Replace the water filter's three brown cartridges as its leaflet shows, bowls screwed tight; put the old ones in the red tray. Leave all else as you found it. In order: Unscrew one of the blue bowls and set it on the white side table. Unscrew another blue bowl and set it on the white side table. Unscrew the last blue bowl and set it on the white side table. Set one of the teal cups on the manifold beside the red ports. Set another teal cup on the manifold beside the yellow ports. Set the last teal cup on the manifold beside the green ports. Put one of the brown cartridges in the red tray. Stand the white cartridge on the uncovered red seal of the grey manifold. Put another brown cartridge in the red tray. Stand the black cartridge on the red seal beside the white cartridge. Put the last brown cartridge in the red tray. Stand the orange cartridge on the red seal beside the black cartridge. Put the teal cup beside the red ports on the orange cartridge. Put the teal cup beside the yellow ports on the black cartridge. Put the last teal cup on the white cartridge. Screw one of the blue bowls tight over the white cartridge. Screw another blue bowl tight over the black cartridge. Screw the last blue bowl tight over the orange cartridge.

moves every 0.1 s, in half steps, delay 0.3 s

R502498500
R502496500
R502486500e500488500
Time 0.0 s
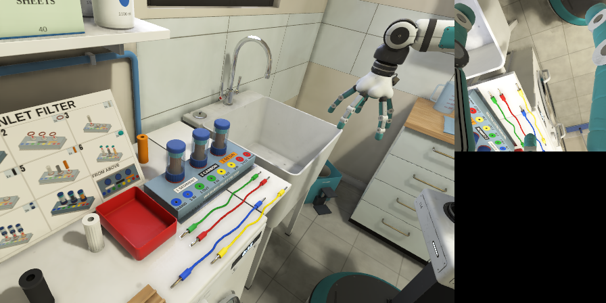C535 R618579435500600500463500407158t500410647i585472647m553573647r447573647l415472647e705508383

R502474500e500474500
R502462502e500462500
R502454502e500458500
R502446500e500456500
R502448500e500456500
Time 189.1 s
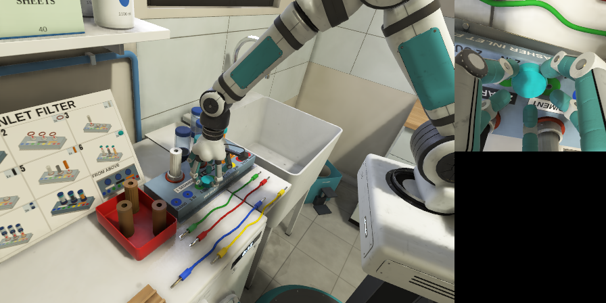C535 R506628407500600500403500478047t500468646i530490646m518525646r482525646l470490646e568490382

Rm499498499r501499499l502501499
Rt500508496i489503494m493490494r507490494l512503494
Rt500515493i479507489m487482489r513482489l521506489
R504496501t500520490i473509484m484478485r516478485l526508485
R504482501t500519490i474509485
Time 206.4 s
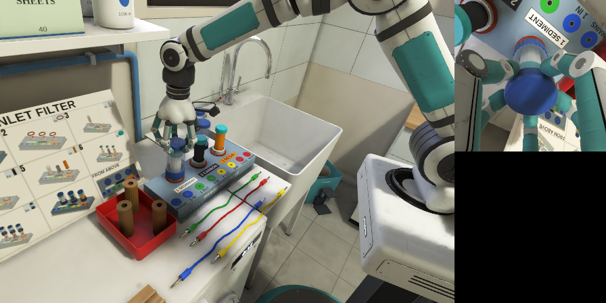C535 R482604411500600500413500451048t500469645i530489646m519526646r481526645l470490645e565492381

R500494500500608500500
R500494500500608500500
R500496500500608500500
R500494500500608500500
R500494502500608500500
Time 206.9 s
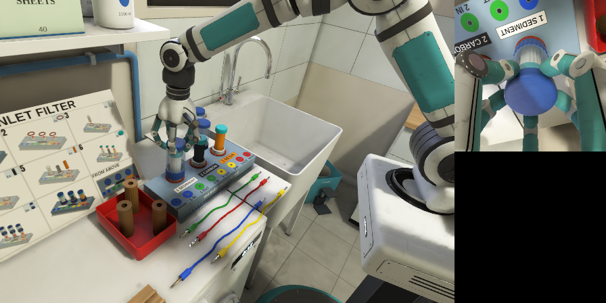C535 R482605411500600500411500546048t500469646i530489645m519526645r481527645l470490645e565492381

R500494502502606500500
R500494502502606500500
R500494502500608502500
R502494502500608502500i462515474r523465474l539515473
R502494502500608500500t500529484i463514476m477467475r522466475l538514474
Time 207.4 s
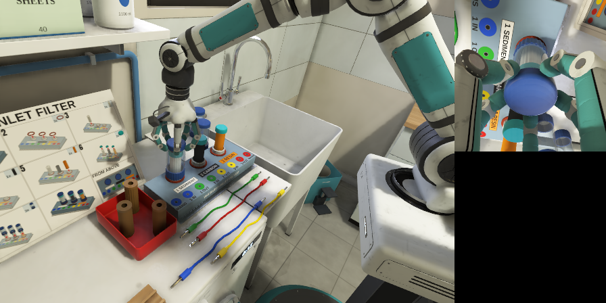C535 R482605411501600500490500600048t500469645i530489645m519526645r481527645l470490646e565492381

R502494502500608500500t500515494i480508491m488482491r511482491l520507491
R502494502500608500500t500499500i499500500m500499500r500499500l501500500
R502496502500608500500i500499500m500501500r500501500l500499500
R502498500500606500500i500500499l500500499
R502498500502586500500t500500499i500500499m500500499r500500499l500500499
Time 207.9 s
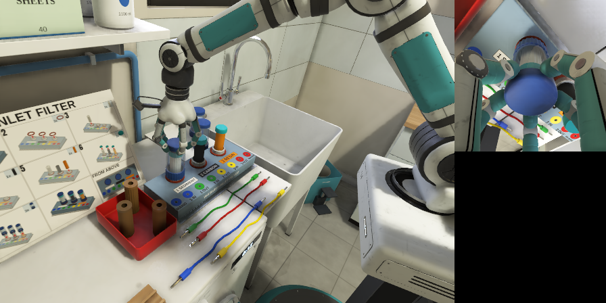C535 R481605411501600500578500562049t500469646i530489646m519527646r481527646l470490646e565492381

R504498501500546500500t500499499i501500499
R504498501500514500500t500495500i505499500m503503500r497503500l495498500
Rt500490500i509499500m505506500r494506500l491497500
Rt500492501i508499501
R502498500i505499501r497503501l495499501
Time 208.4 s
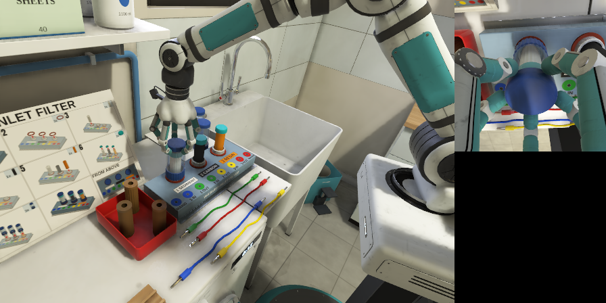C535 R481605411500600500599500490054t500466646i532488646m520529646r480529646l467489646e565492381

R502498500500480500500m501501501
R502498500500440500500
R504498501500408500500r501500500
R504498501500398500500
R504498501498396500500
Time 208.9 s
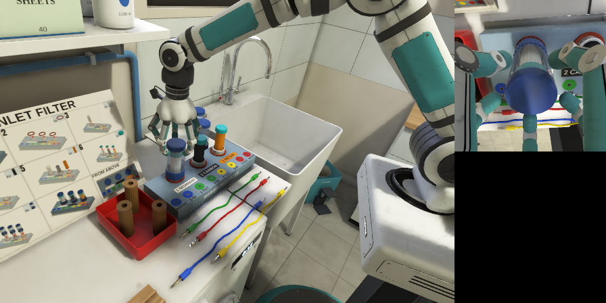C535 R481604411500600500600500493070t500457646i541487647m525535646r474535647l459487647e565492381

R502498500498394500500
R502498502500396502500
R502498500500396502500
R504498501500396500500
R504498501500396500500
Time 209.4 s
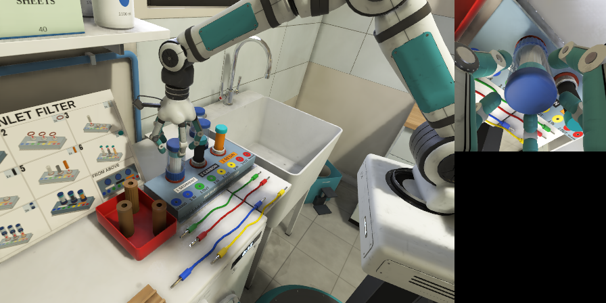C535 R481604411501600500567499575070t500457646i541486647m525535647r475535647l459487647e565492381

R502498502500396500500
R502498502500396500500
R502498500500394500500
R504498501500394500500
R504498501500396500500
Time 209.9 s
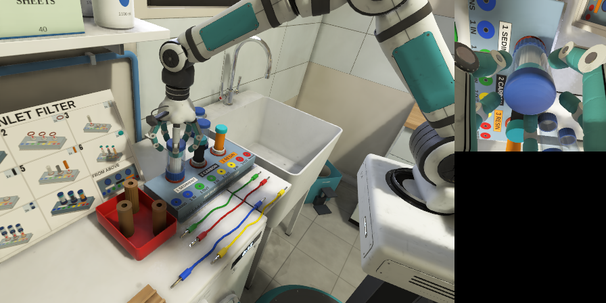C535 R481605411500600500486500599070t500457646i541486647m525535647r475535647l459487647e565492381

R502498500500396500500
R502498500500396500500
R502498500500396500500
R504498503498396500500
R504496503500396500500
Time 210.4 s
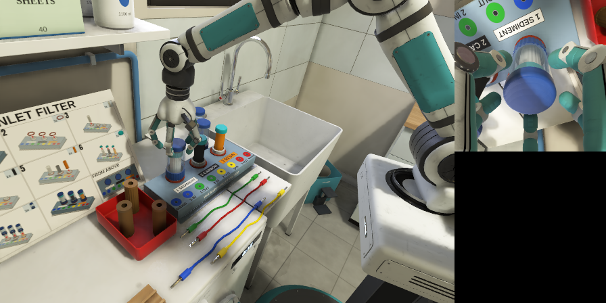C535 R481605411500600501410500545070t500457646i541486647m525535647r475535647l459487647e565492381

R502498500500396500500
R502498498500394500500
R502498500500394500500
R504498501500396500500
R504498501500396500500
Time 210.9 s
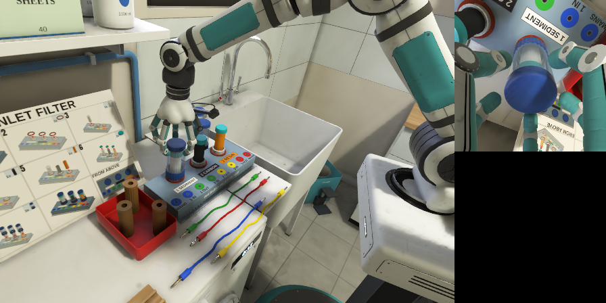C535 R481604411500600500418500443070t500457646i541486647m525535647r475535647l459487647e565492381

R502498500500396500500
R502498502500396500500t500503500i497501500m498497500r502497500l504501500
R502498500500396500500t500506500i494502500m496494500r504494500l507502500
R504498501498434500500t500509500i491503500m494492500r506492500l510503500
R504498501500516502500t500510500i490504500m496495500r504494500l505502500
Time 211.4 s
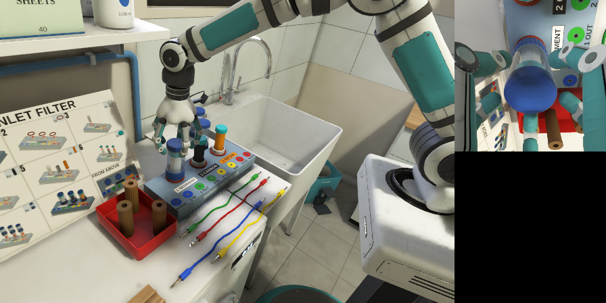C535 R481604411500600500500500400070t500457646i541486647m525535647r475535647l459487647e565492381

R504498503500582502500t500504501i495502500m496495500r503495500l506502500
R502498500500606500500t500502499i496502498m497496498r502496498l505501498
R502498500500608500500t500514493i480507490m486481489r513482490l521507490
R502500500500608500500t500525487i466511480m478470479r521471480l534511480
R502498500500608500500t500529483i461513474m475467473r524467474l538512474
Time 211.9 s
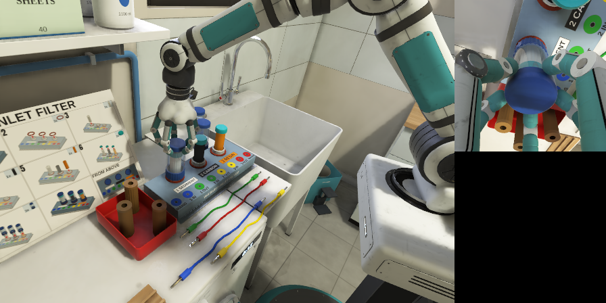C535 R481604411500600500520500402053t500466647i533489647m521528647r480528647l467490647e565492381

R502496500500608500500t500530483i461514473m474466472r524466473l540511473
R502496500500606500500i461514473
R502494500500606500500
R502494500500608500500l540509473
R502496500500608502500
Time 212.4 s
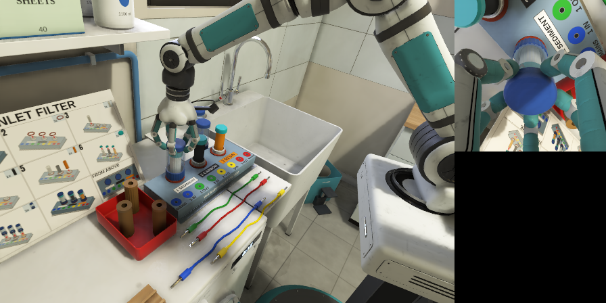C535 R481605411500600500428500430048t500468645i530489646m520525646r482526646l469492645e565492381

R502496500500608502500
R502494500500608500500
R500496500500608500500
R502496500500606502500
R502494500500606502500
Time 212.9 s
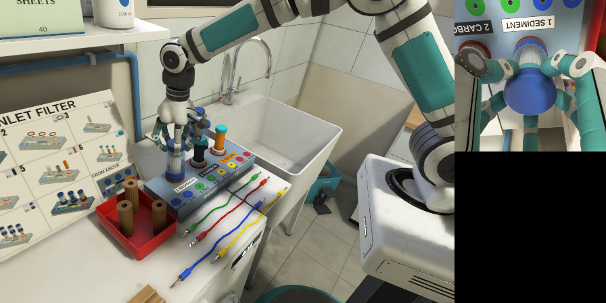C535 R481605411500600500402500522047t500468645i530489646m519525646r482526646l469491645e565492381

R502496500500608500500
R502496500500608500500
R502494500500608500500i462515473m474468473r523466473l541509473
R502496500500608500500
R502496500502608500500
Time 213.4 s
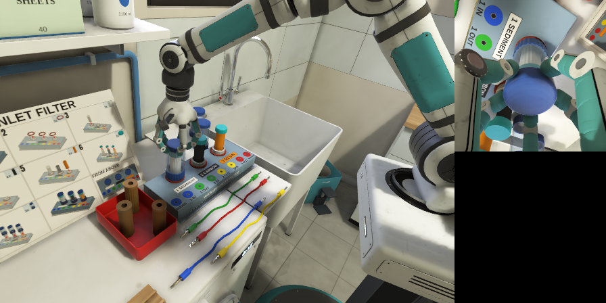C535 R481605411501600500465500594047t500468645i530489646m519525646r482526646l469491645e565492381

R502496500502606500500
R502496500502606500500t500519491i475509486m483478486r516478486l527506486
R502496500500608500500t500503499i495502499m497496499r503496499l505501499
R502496500500608500500t500499500i500499500m501500500r500500501l500500501
R502496500500608500500r500499500l500499500
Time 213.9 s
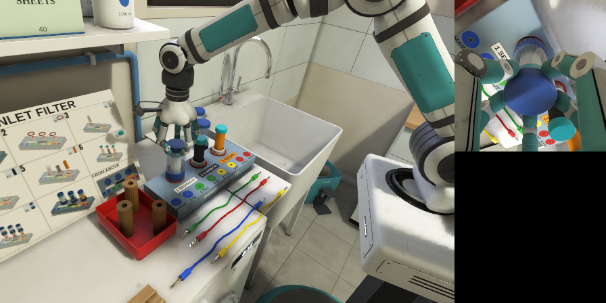C535 R481606411501600500559500581048t500468645i530491645m518526646r481526646l469491646e565492381

R502498500502598500500t500499500i500500499m500500499r500499499l500500499
R502498500502558500500i500500499r500499499
R502498500500520500500t500496500i503500499m501502499r498502499l497498499
Rt500492500i508498500m505507500r495506499l492496500
Ri509498501m505508500r494507500
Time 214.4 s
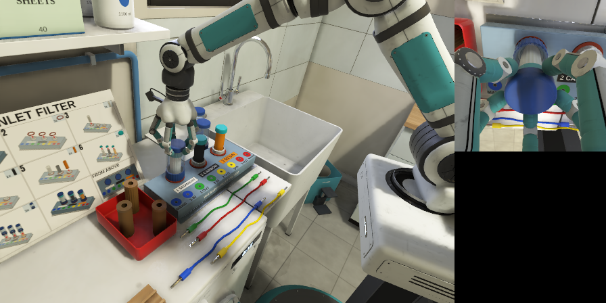C535 R481605411500600500600500497053t500466646i532489646m520528647r480528647l467490646e565492381

Rt500495501i506498501m504505500r496505500l495498501
R504498501500490500500r499502501
R504498501500452500500
R504498501500414500500
R502498500500396500500
